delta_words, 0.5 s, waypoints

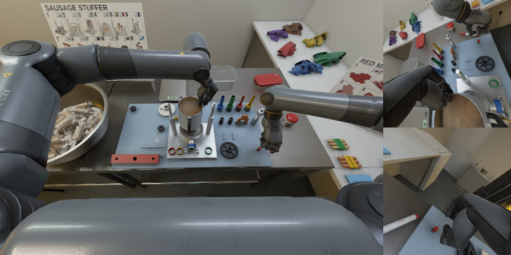R 332 562 260, 0 100 0, 2 0 -100, 9, tips 17 29 108, 25 64 109, 6 44 75, -13 40 66. L 42 439 389, -31 93 -20, -80 -37 -48, 0, tips 16 -41 123, 24 -53 125, 6 -55 124, -13 -42 57. Base. Head 0 58. Camera 657, 0 85 52, 100 0 0

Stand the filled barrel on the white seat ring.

R near 1 tipaway 0 open 1t500500500i500500500m500500500r500500500 L right 1 down 7 near 18 tipnear 1 tipleft 1 open 1t509460474i498526486m500520487r500500500 B500500500
